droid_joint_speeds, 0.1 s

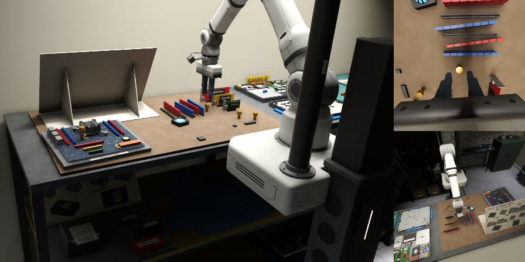R joints 1 38 100 0 42 -95, 610 -7 944, 0 0 -100, 100 8 0, 30. Torso joints 554. Base. Camera -696 832 1430, 78 -48 -39, -50 -86 6

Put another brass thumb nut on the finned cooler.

[0.04, 0.08, -0.03, 0.08, 0.01, -0.14, 0.73, 0.000, 0.000, 0.000, 0.00]
